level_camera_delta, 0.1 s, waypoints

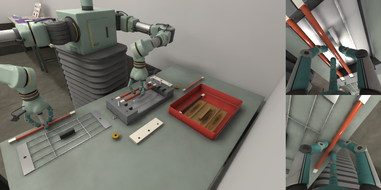R -432 508 472, 0 100 0, -70 0 72, 33, tips 0 -24 147, 21 12 146, -21 12 146. L -8 465 688, 0 100 -4, 68 -3 -73, 33, tips 0 25 147, 22 -12 146, -20 -12 146. Base. Camera 525, 2 58 82, 100 -3 0

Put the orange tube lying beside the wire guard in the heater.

R500501500500500500495t500505499i497498500m503498500 L500499500501500500501t500500500i500500500m499500500 B500500500
